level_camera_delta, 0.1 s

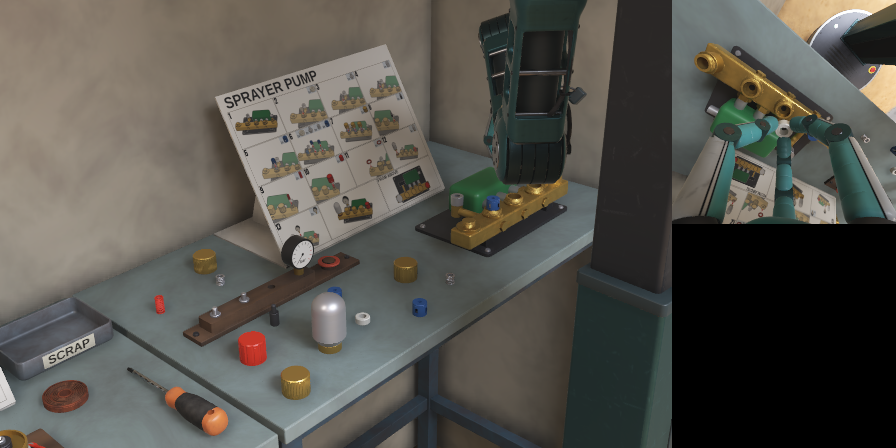R 291 581 1425, 0 100 0, -62 0 -78, 18, tips 0 -17 153, 14 8 152, -15 9 152. Base. Camera 707, -1 44 90, 100 3 0

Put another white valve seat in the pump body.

R500503500501500499485t500505498i495498497m506496497
